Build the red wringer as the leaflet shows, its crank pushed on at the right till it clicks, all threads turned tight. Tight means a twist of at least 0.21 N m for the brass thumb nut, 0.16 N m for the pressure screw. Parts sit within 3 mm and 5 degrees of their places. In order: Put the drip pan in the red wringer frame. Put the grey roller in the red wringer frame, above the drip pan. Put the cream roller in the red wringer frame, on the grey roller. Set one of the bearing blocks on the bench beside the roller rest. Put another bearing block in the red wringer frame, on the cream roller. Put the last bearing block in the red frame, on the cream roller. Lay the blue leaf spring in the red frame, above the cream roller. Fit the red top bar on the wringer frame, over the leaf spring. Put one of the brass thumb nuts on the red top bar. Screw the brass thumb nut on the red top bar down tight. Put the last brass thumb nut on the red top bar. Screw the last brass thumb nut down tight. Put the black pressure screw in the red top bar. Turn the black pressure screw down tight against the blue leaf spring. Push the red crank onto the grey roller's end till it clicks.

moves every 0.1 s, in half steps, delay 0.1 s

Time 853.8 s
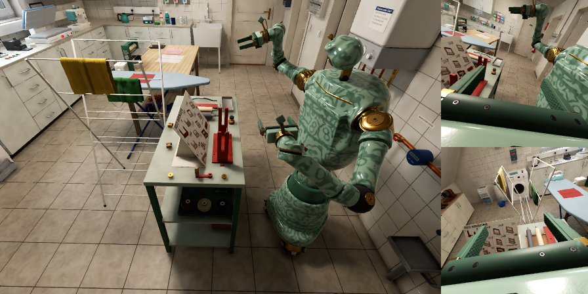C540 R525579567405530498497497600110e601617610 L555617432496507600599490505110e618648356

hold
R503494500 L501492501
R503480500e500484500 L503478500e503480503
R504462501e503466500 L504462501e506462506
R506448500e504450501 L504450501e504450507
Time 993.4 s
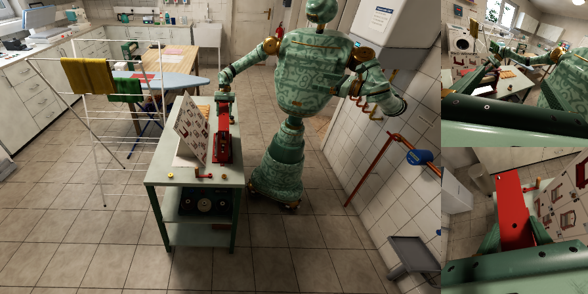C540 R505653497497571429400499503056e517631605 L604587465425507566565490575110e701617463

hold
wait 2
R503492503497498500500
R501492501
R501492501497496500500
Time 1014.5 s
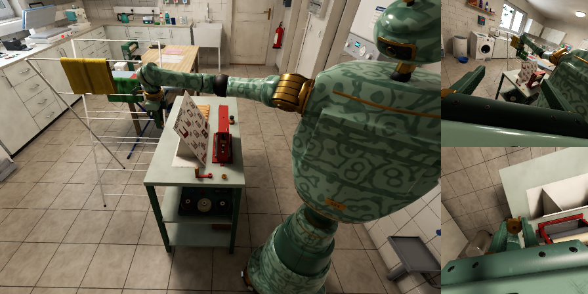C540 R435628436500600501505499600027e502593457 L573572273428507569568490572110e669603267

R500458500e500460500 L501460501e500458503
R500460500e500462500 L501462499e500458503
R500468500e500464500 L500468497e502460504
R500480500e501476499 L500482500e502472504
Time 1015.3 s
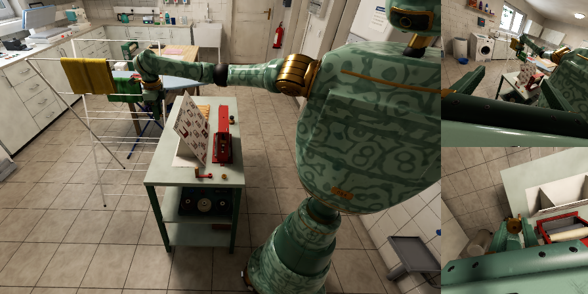C540 R435618436500600501505499600027e502582457 L573563273428507569568490572110e669590269

hold
B498499499
B493498498
B486496496
B479494493
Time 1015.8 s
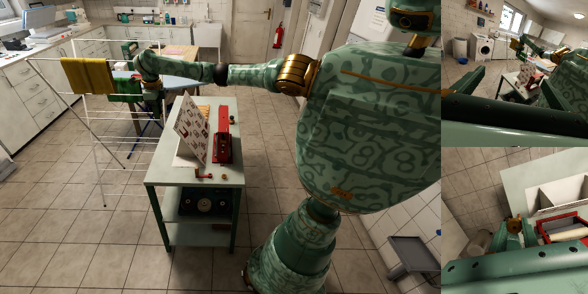C540 R435618437500600501505499600027e502581459 L573563274428507569569490572110e669590270

B472492491
B465491489
B460489488
B456488486
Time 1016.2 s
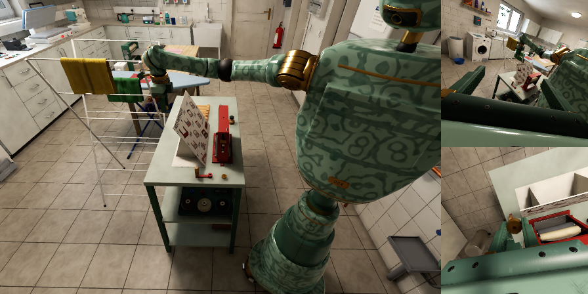C540 R440618453500600501508499600027e508581473 L573563287430507571570490570110e670590280

B452487485
R501498501 B448486483
B446485483
B445485483
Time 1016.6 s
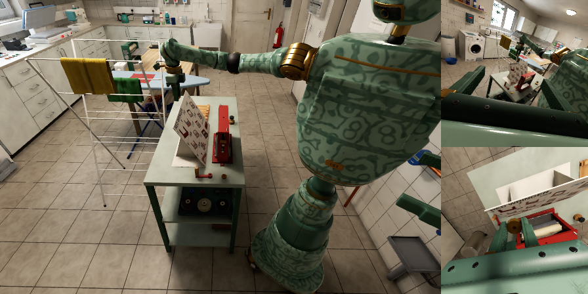C540 R450618481500600501512499599027e518581497 L576563309433507574573490567110e671590297

B445485483
B446485483
B448486483
B451487484
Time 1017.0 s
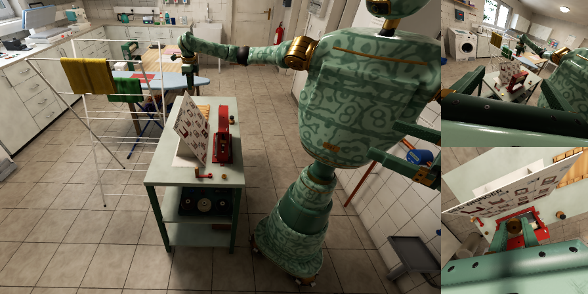C540 R462618512500600501517499599027e532581525 L579562334437507577577490563110e674590317

B455487486
B460488488
B465490489
B471492490
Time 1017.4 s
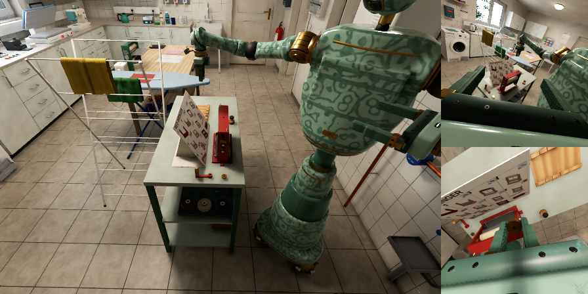C540 R474618538500600500521500598027e544581548 L584562355440507580579490560110e677590334

B477494492
B484496495
B492498498
hold
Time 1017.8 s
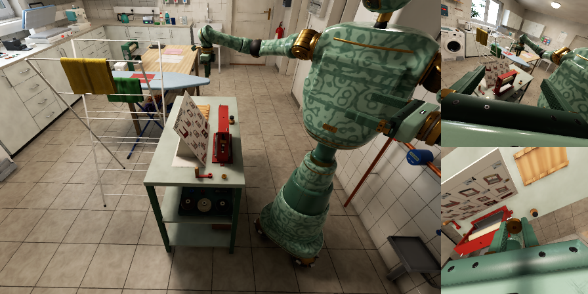C540 R481618552500600500524500597027e551581560 L586562366442507581581490558110e679590343

hold
hold
hold
hold
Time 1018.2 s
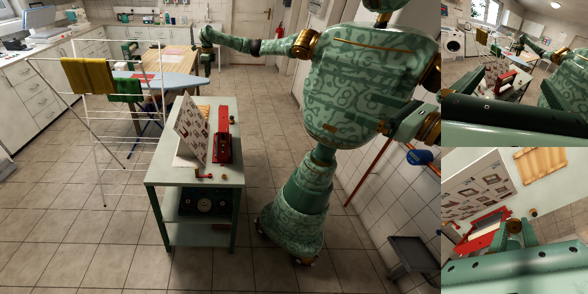C540 R481618552500600501524499597027e551581560 L586563366442507581581490558110e679590343

R505514477
R510530449500498500500
R515542426500492500500
R522544416499484501500
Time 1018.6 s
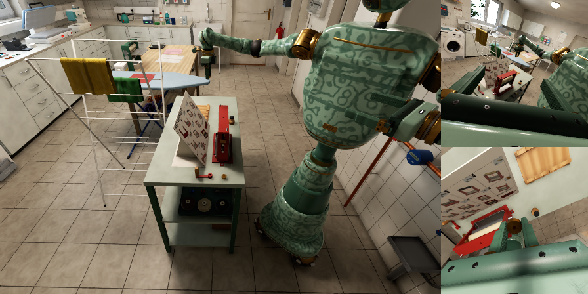C540 R482621547500600501523499597027e552583560 L586562366442507581581490558110e679590343

R531540410497466500500
R538534409497446500500
R543528406497434500500
R546524406497428500500
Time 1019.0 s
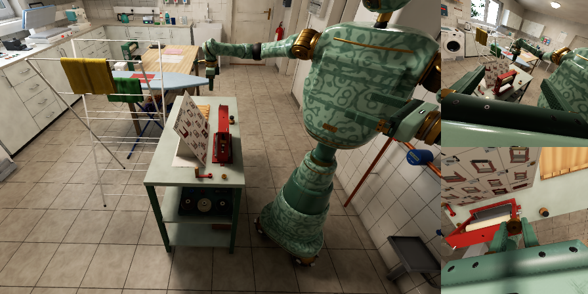C540 R488630529499600501499499600027e553587559 L586562366442507581581490558110e679590343

R546522406499426499500
R545522404499430499500
R540522403499432499500
R540520403497436500500
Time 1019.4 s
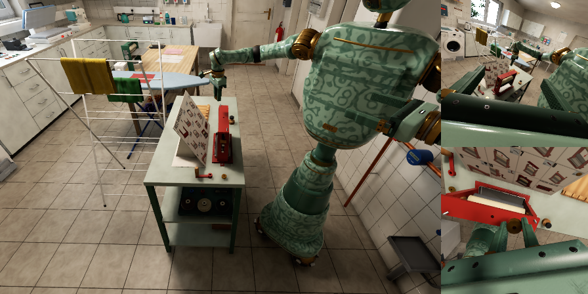C540 R497636508499600501449499586027e551589557 L586562366442507581581490558110e679590343

R537514400497440500500
R536512399497442500500
R532512403499446499500e444474452
R528512410499452499500e459514444
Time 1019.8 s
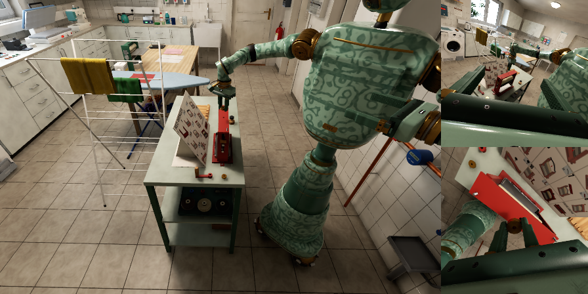C540 R505640487500600501417499556027e541584550 L586562366442507581581490558110e679590343

R521518423497462500500
R517530442497472500500
R511526466500482500500
hold
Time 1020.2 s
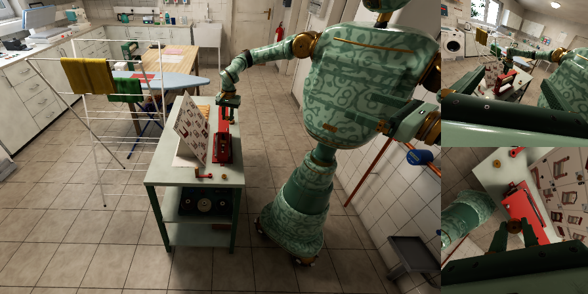C540 R510645472500600500405500531027e535592539 L586562366442507581581490558110e679590343

hold
hold
hold
hold
R500506492499502501500
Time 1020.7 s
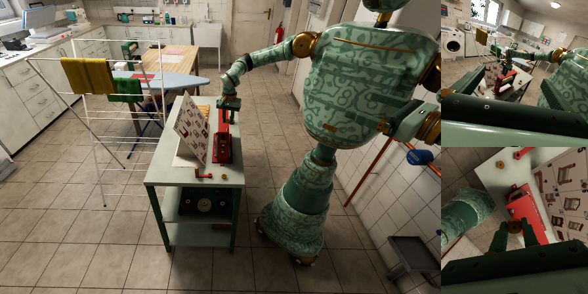C540 R510646470500600500404500527027e535594538 L586562366442507581581490558110e679590343

R498512484497502500500
R500520483
R500524486
R500524492
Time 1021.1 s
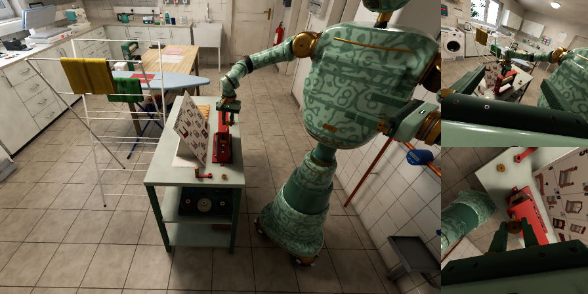C540 R510649468500600499404501528027e535597535 L586562366442507581581490558110e679590343

R501520496
R503516500
R501510501
R500504500
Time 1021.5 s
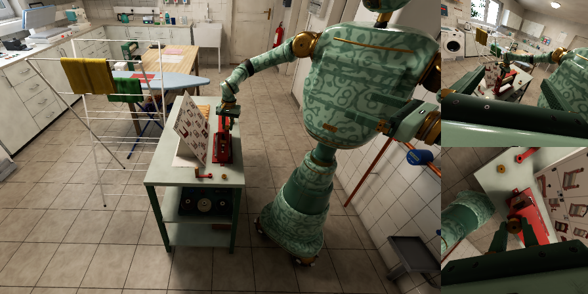C540 R510654467500600499404500528027e536600534 L586562366442507581581490558110e679590343

hold
hold
R501498499500546500500
R500500500500590500500e499496501
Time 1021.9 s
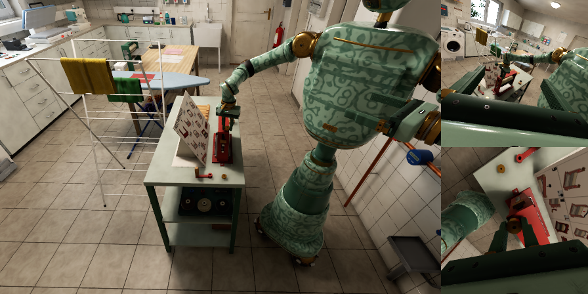C540 R510654467500600499404501528027e537601534 L586562366442507581581490558110e679590343

R500500500500608500500
R500500500500610500500
R499500501500610500500e496494502
R499500501500610500500
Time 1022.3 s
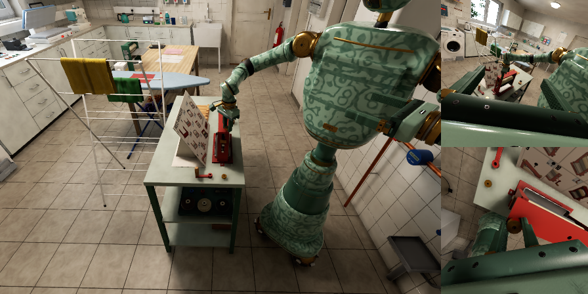C540 R510654466500600499447501585027e536599534 L586562366442507581581490558110e679590343

R499500501500610500500
R499500504500608500500e497494500
R499500504500608500500
R499500504500610500500
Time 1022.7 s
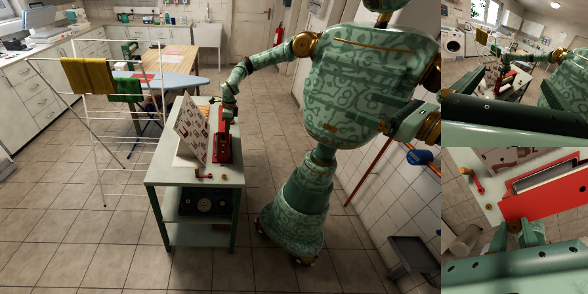C540 R510654466500600499525501597027e535598534 L586562366442507581581490558110e679590343

R499500504500610500500
R499500504500608500500
R500500506501610499500e497496500
R500500506501610499500
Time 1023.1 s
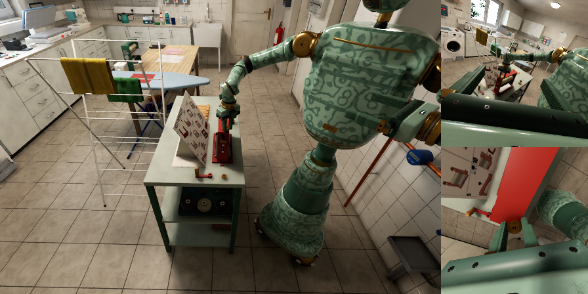C540 R510654466500600499587501549027e534596534 L586562366442507581581490558110e679590343

R500500506501610499500
R500500506501610499500
R502500507501610499500e499496501
R502500507501608499500
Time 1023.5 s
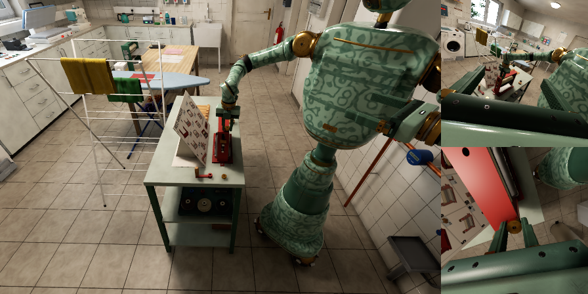C540 R509654466500600499596500470027e533594534 L586562366442507581581490558110e679590343

R503500506500610500500
R503500506500610500500
R503500506500608497500
R503500506500608497500e500496503
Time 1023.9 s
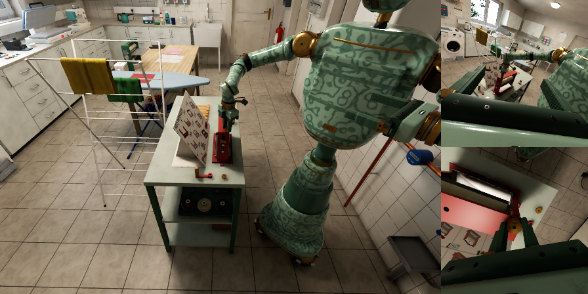C540 R509655466500600499544499410027e532593535 L586562366442507581581490558110e679590343

R504500504499610499500
R504500504500610500500
R504500504500608500500
R503500503500602500500
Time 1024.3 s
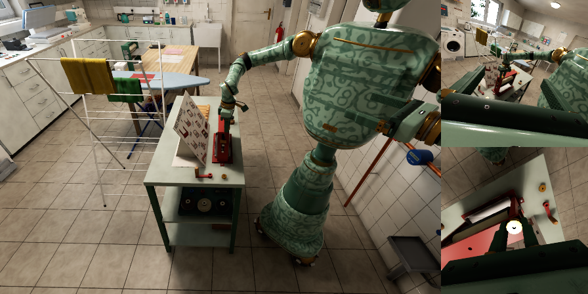C540 R509655466500600499466499406027e532592535 L586562366442507581581490558110e679590343

R503500503500564500500
R503500503499524499500
hold
hold
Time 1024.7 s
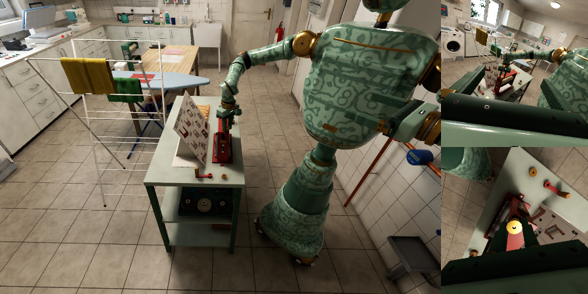C540 R509655467500600499426499433027e532590535 L586562366442507581581490558110e679590343

R503500503500498500513
hold
hold
hold
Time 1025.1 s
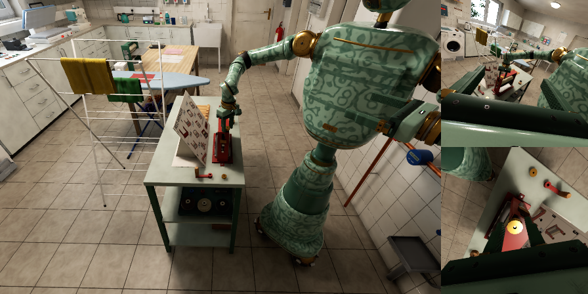C540 R510655467500600499426499433040e532590535 L586562366442507581581490558110e679590343

R500500500500492500500
R500500500500456500500e503510497
R500500500500418500500
R500500500500398500500
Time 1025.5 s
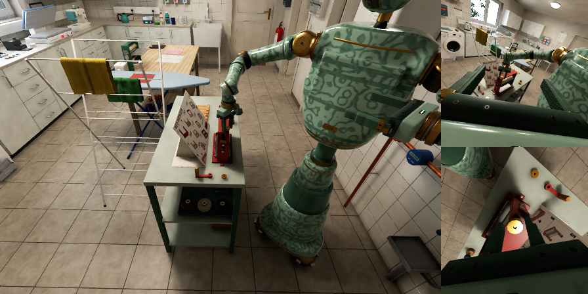C540 R510655467501600499436499424040e532591535 L586562366442507581581490558110e679590343

R500498500500394500500
R500498500500394500500
R500500500500394500500e504510498
R500500500500392500500
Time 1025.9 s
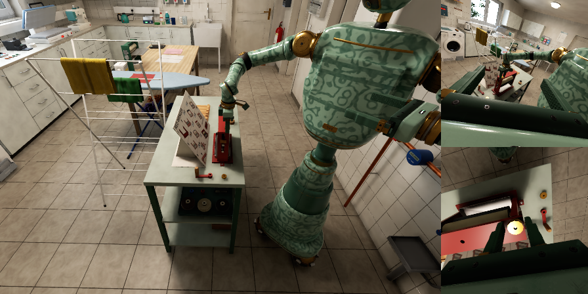C540 R510655467501600499506499400040e532592535 L586562366442507581581490558110e679590343

R500500500500394500500
R501500501501394501500e504508498
R501500501499394501500
R500498500500394500500
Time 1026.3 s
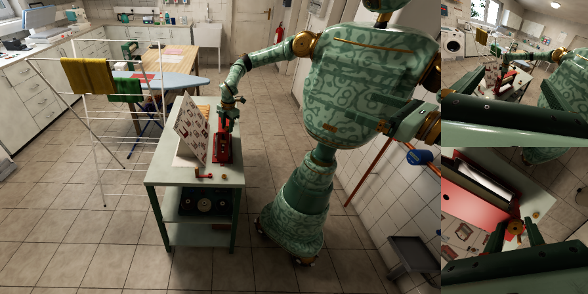C540 R509655467501600500575499434040e533594534 L586562366442507581581490558110e679590343

R500498500500394500500e504510498
R500500500500394500500
R501500501500394500500
R501500501500394500500
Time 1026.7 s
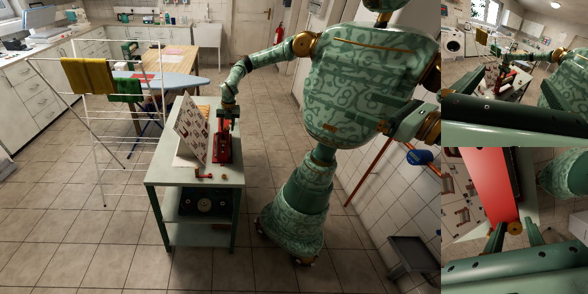C540 R509655467501600500600499507040e534596534 L586562366442507581581490558110e679590343

R501500501500394500500e506510500
R500500500500394500500
R500498500499394501500
R500498500499394501500e504508501
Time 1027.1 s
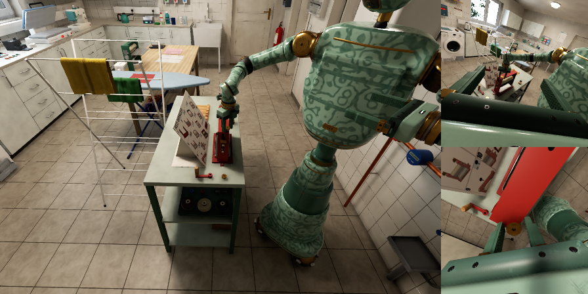C540 R509655467500600500566500575040e535597534 L586562366442507581581490558110e679590343

R500500500500394500500
R501500499500394500500
R500498500500392500500e506508500
R501500501500394500500
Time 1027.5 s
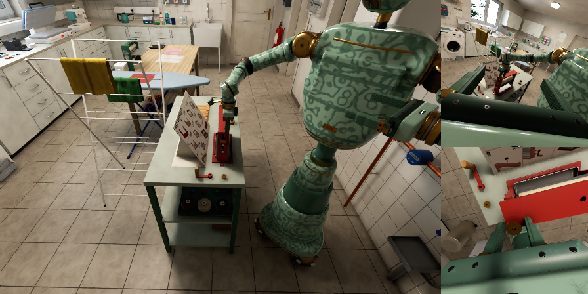C540 R509655467500600499494501600040e535598534 L586562366442507581581490558110e679590343

R501500501500394500500
R501500501500394500500e506510500
R500498500500402500500
R500500500500438500500
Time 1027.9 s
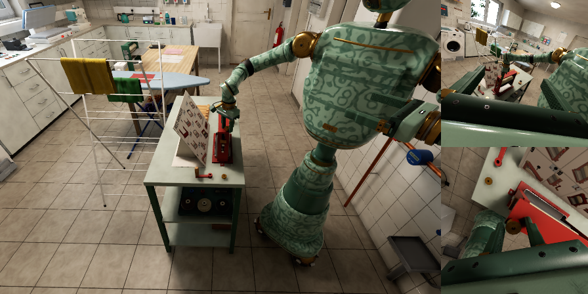C540 R509655467500600499425500566040e536600534 L586562366442507581581490558110e679590343

R500498500
R501500501500496500500
hold
hold
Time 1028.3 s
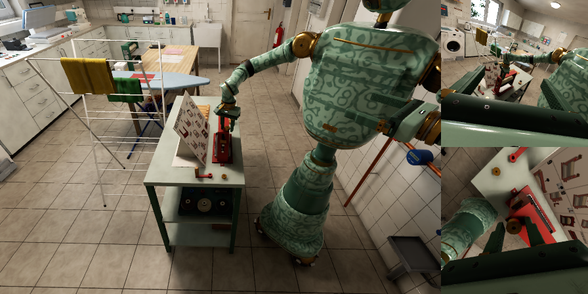C540 R509655467500600499409500542040e536601534 L586562366442507581581490558110e679590343

R500498500500500500460
hold
hold
hold
